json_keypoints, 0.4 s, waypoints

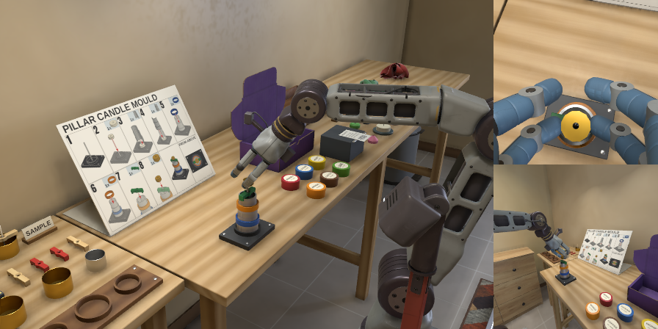R 663 128 165, 58 16 -80, 25 -97 -1, 17, tips 18 -18 145, 18 15 144, -18 18 146, -18 -19 146. Base. Camera 55 976 695, 52 -74 -43, -82 -58 0
{"arm": {"points": [594.3, 109.7, 260.9, 658.9, 146.4, 164.8, 668.0, 110.6, 164.4], "thumb": [18.4, -17.8, 144.5], "index": [18.4, 15.1, 144.2], "middle": [-18.4, 18.4, 146.2], "ring": [-18.4, -19.1, 146.2]}, "base": [0.0, 0.0, 0.000]}

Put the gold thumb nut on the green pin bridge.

{"arm": {"points": [595.1, 110.1, 254.0, 662.0, 138.6, 158.0, 666.9, 119.2, 157.8], "thumb": [18.4, 12.0, 128.6], "index": [18.4, -22.9, 120.5], "middle": [-18.4, -28.1, 113.9], "ring": [-18.4, 27.4, 114.7]}, "base": [0.0, 0.2, 0.000]}
